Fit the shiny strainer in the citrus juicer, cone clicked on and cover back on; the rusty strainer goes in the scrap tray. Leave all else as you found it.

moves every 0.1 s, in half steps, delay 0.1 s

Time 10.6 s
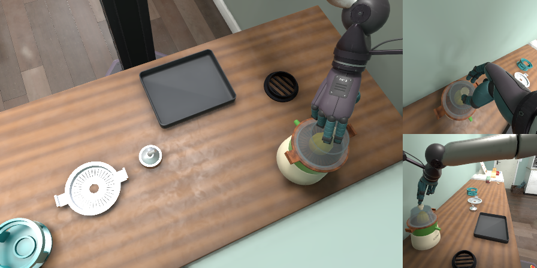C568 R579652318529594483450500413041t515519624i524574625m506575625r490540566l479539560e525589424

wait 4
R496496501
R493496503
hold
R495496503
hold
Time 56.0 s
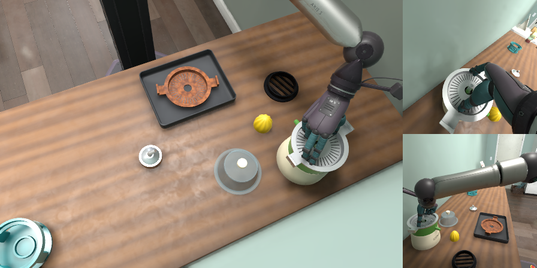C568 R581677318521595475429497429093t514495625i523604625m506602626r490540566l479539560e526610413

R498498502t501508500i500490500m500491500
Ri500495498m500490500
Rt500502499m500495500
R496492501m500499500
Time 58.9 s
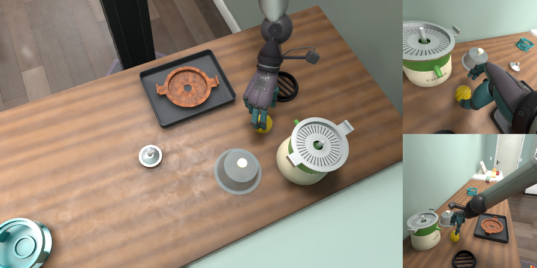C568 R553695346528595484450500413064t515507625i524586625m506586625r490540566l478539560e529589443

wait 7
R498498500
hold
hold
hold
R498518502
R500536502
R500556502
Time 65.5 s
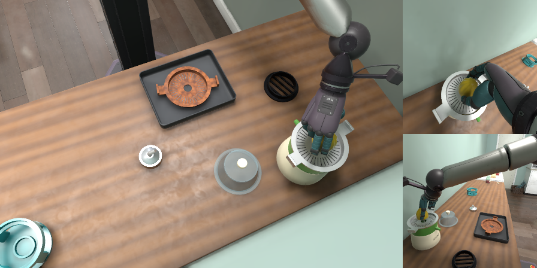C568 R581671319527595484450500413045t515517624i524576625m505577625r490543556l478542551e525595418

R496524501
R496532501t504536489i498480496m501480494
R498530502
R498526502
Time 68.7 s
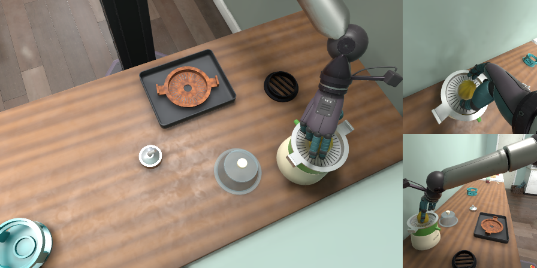C568 R581673319527595484450500413065t514506624i524586625m506587625r490541563l479539558e525595418

Rl500500501
hold
R498494502r500499501
R498470502
R496440501t500507500i500493500m500494500
R486408499t500502500i500499500m500498500
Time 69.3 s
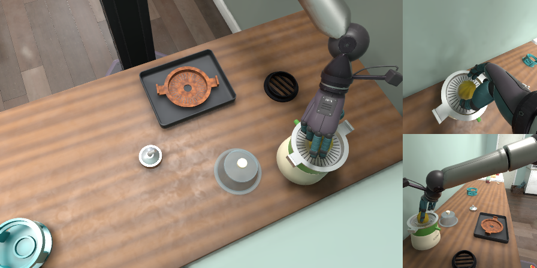C568 R581671319527595484450500413064t515507624i523586625m506586625r490540566l478539559e525595418

R470398497500502500500t500511500i500495500m500495499r500500499l501500499
R437438490500508500500t500504500i500495500m500495500r500500501l501500500
R407494486500514500500t500504500r500500501
R385544481500518500500t500503500i500495500m500495500
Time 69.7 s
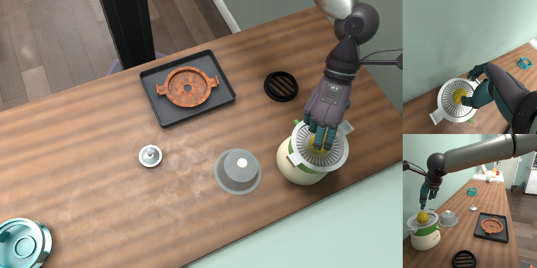C568 R576659318527595484449500414049t515516624i523579625m506580625r490540566l479539559e522586419

R376568479500520500500i500496500m500495500
R373578480500520500500t500508499i500496500m500495499r500500499
R373580480500520500500t501521495i499489498m500490497r500500497l500500498
R371582480500518500500t500504500i500498500m500498500r500500499l499500500
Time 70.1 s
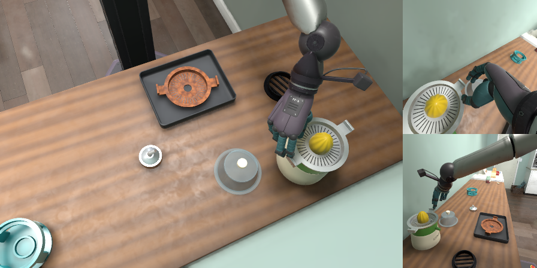C568 R557669314526595481440500420037t515521624i523574625m506573625r490540566l479539559e521584420

R374580478500518500500t499494501i501503500m500503501r500500501l500500501
R387572481500516500500i501506501
R407558486500514500500
R436538492
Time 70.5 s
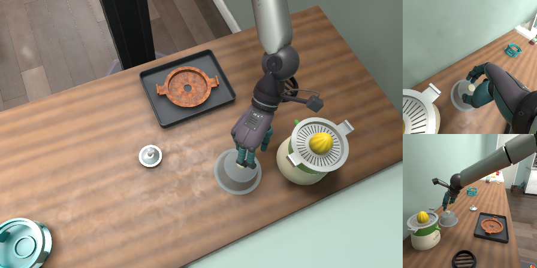C568 R539681311524595479433500426039t515521624i524574625m506574625r490540566l479539560e521586417

R460522495
hold
R492502500500502500500
hold
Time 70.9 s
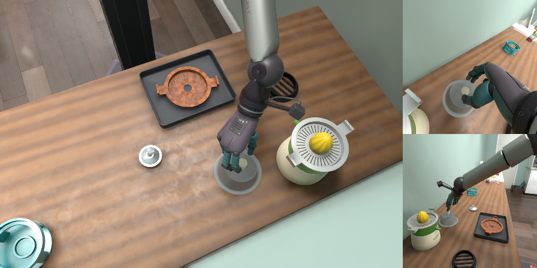C568 R532685310523595478431500428040t514520624i524574625m506574625r490540566l479539560e521588415

hold
hold
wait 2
R498516500
R498532500t501505500i500495500m500496500
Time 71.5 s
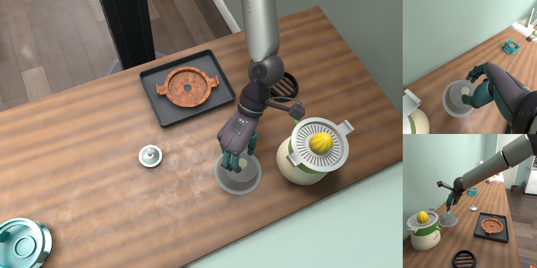C568 R532685310523595478430500428040t514520624i524574625m506574625r490540566l479539560e521588415

R498544500
R498542502m500496500
R498528502t500503500i500495500m500496500
Rt500503500m500496500
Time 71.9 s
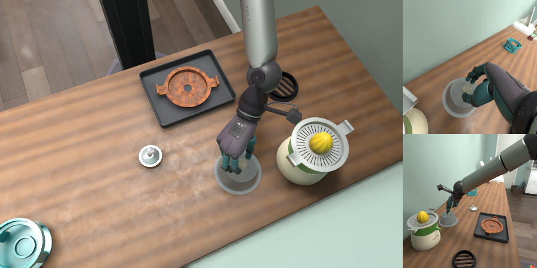C568 R532691310523595478430500428031t515524624i524570625m506571625r490540566l479539560e522592414

R498504502i500495500m500496500
Rt500503500i500495500m500496500
Rt500503500i500495500m500496500
Rt500501500i500495500m500496500
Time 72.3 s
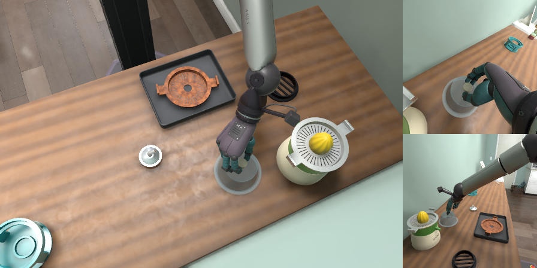C568 R533693310523595478430500428024t515527624i524564625m506566625r490540566l479539560e523594414

Rt500499500i499500500m500495500
Rt500501500i499498500m501500500
Rt500507499i499497499m500499499r500500499l500500499
Rt501511497i500494498m500498498r500500497l500500497
Rl501500497
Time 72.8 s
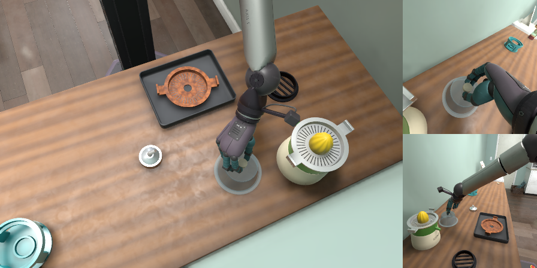C568 R532693310523595478430500428021t515527624i524562626m506563625r490540566l479539559e523594414

Rm500496499r500500497
Rt500509498r500500497l501501497
Rr500500497
hold
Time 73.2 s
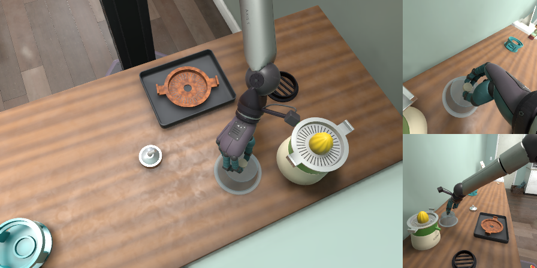C568 R532693310523595478430500428019t515528624i524562625m507562625r490540562l479540556e523594414

Rr500500497l500500498
R498494502
R498474502
R498446502t501509498r500501498l500501498
R498408500
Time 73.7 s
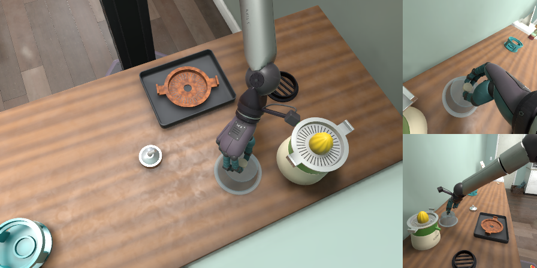C568 R532692310523595478430500428020t515528624i524562625m507562625r491540559l479540553e523593414

R496378501
R498356502t502511498i498494499m499495498r499501499l500501499
R502346502t502512497i498493498
R518346504t502513497m500494498r499501499
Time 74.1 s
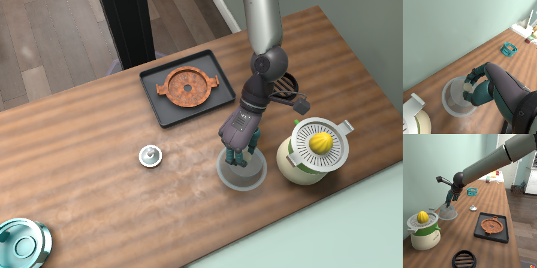C568 R533679310523595478430500428019t515528624i524562625m507562625r491541557l479541552e519583417

R535352508500498500500i499492498r500502499
R566370515500492500500
R592390520500484500500
R615418525500478500500
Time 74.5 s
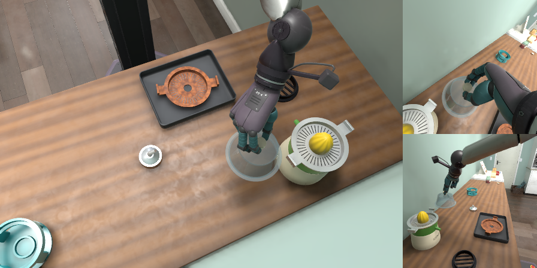C568 R537653311523595478431500428019t515528624i524562626m507562625r490543556l478542551e514572421

R631440527500476500500
R641458529500476500500
R645474530500476500500
R635506528500478500500
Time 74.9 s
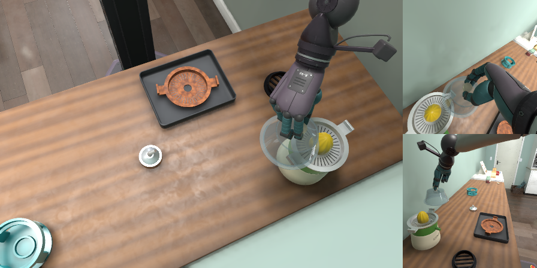C568 R557642314525595481440500420019t515528624i524561626m507562625r490543556l478542551e515572423

R619540526500480498500
R582564518
R546570512
R517554506
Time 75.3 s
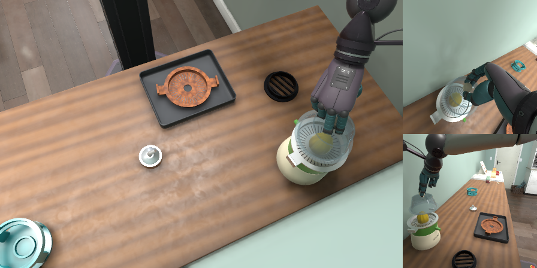C568 R577646318527595484449500414019t515528624i524561626m507562625r490543556l478542551e520581420

R503532503
R498514502
hold
hold
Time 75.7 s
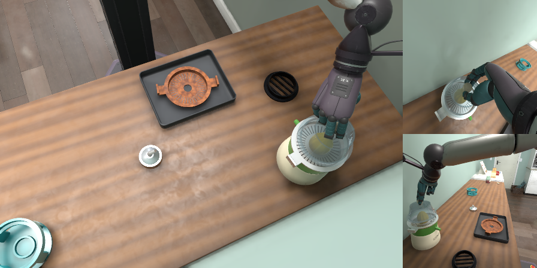C568 R580653319528595484450500413019t515528624i524561626m507562625r490543556l478542551e522585420

hold
hold
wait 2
R493502505495500495500
R490508506492500490500
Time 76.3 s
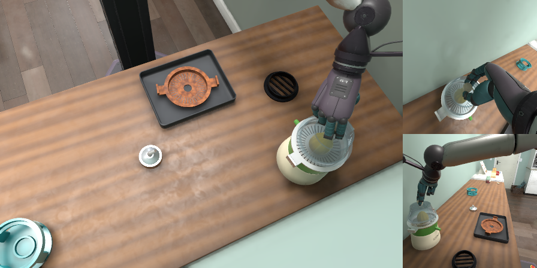C568 R580654319528595484450500413019t515528624i524561626m507562625r490543556l478542551e522585420

R488514508490500488500
R488516508491500486500
R489516506
R490514506
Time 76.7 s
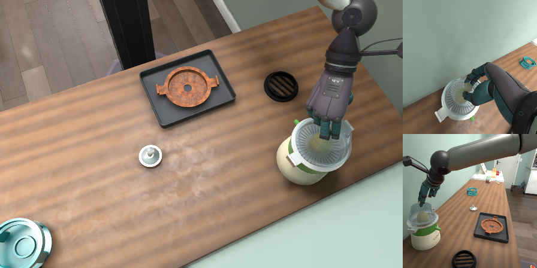C568 R579656319534592480450499413019t515528624i524561626m507562625r490543556l478542551e522583423

R489510506
R489506506500500502500
R493506503503500507500
R500506500506500511500
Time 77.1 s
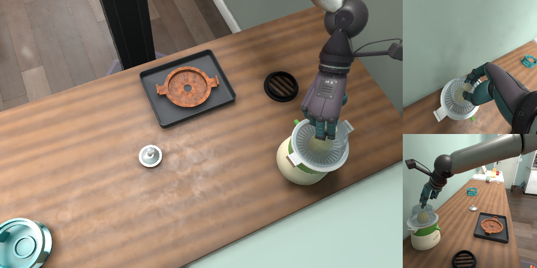C568 R578658320535591479450499413019t515528624i524561626m507562625r490543556l478542551e523583425

R507508495509500514500
R510508492509500514500
hold
hold
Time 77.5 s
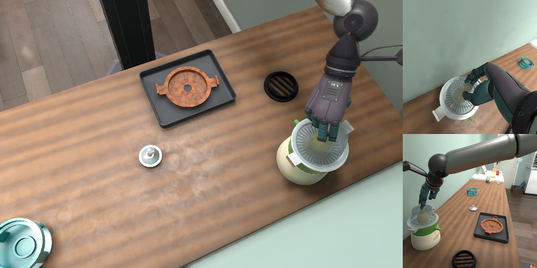C568 R579659319528595483450499413019t516528624i524561626m507562625r490543556l478542551e523586422

R498500500
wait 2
R498498502
Rt501510498i499495498m499496498
Rt500503499i500498499m500499499
Rt500499500i500501500m500501500
Rt500497500i500503500m501503500
